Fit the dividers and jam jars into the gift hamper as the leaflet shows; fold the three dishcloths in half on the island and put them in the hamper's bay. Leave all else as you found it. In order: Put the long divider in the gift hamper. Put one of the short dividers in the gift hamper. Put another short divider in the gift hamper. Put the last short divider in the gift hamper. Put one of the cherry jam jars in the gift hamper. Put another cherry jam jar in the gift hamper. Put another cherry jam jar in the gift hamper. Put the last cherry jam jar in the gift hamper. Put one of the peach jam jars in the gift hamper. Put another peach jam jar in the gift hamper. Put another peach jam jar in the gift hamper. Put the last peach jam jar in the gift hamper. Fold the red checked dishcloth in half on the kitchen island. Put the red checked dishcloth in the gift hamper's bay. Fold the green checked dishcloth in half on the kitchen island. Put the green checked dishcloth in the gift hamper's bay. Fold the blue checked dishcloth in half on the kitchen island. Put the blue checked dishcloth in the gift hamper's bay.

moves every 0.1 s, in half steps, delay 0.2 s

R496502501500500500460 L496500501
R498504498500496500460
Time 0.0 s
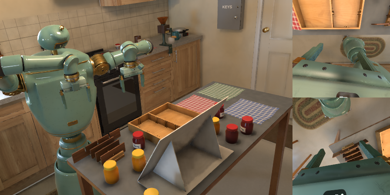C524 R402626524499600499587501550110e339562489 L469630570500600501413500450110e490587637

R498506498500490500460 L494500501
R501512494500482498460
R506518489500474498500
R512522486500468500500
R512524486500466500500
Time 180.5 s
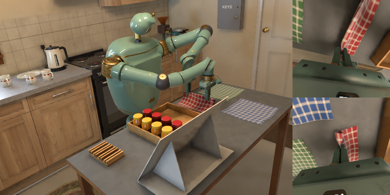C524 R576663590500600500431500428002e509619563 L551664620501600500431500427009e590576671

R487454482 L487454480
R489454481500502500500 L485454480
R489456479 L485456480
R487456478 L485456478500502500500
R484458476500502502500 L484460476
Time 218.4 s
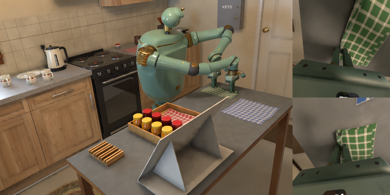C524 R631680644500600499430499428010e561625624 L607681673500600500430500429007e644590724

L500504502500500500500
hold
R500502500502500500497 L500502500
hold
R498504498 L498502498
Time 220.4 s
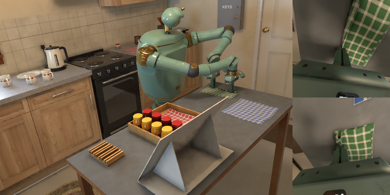C524 R629680643500600500430501428003e560627621 L604681670500600500430500429002e644590719

R495504493 L493502495
L493502495
hold
R497504494 L495504497
hold
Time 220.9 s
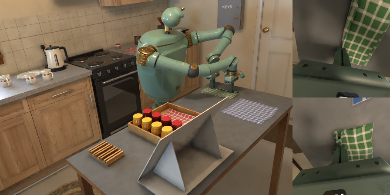C524 R629680643500600500430501428002e560627620 L603681669500600500430500429002e643590718

L496502499
L496502499
hold
hold
R497504494498502500504 L496502499500500500497
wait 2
L498502500500500500504
hold
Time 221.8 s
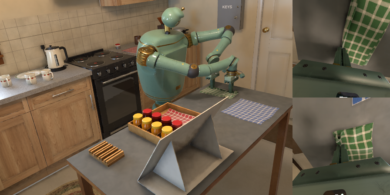C524 R629680643501600500430501429002e560627620 L603681669501600500430500429002e643590717

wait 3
R495496493 L498494498
R492484489 L495484497
R492468489500502502500 L493468493500502502500
R492456489 L493456493500504502500
R490452487500504500500 L495450491
R490452487 L492450489502502500500
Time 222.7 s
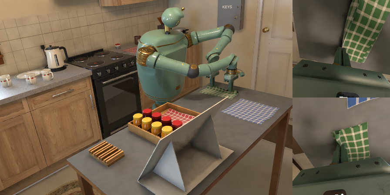C524 R627674641500600500429500429002e559626617 L602675668500600500429500430002e643586717

R490452485500502502500 L490452487502502500500
R489452483 L490454485
R489452483 L487454484
R487454482 L487454482
R487454482 L487454482
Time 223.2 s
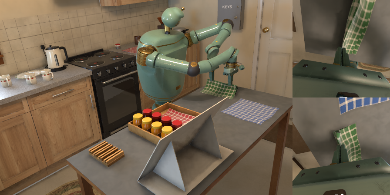C524 R625662637500600500428500431002e559620610 L600662664500600500428500431002e640576716

R489454479 L487454482
R489454481 L487456482
R487454480 L487456480
R487456478 L485458478
R484458476 L482460476
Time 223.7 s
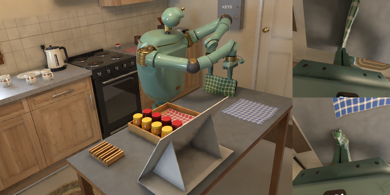C524 R622650632500600500428500431002e557613604 L597650659500600500428500431002e636568713

R482462472 L482464472
R479468469 L479468471
R477472467 L477472467
R477472465 L475472465
R476472463 L474474463
